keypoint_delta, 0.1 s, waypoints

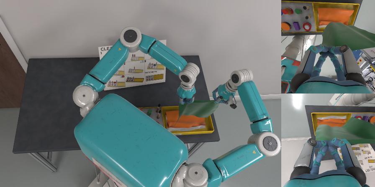R 469 1029 549, -14 99 -2, -76 -10 64, 2, tips 0 -8 119, 8 0 119, 0 7 119, -7 0 118. L 300 1024 535, 14 98 -11, 63 -1 77, 2, tips 0 9 120, 9 0 121, 0 -6 119, -6 0 119. Base. Camera 2167, 7 87 48, 100 -8 0

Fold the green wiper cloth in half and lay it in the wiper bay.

R503516494497500503505500498t500513491i480500485m500481486r520500486 L501516499498500493504500500t500485490i474500481m500522484r521500484 B500500499
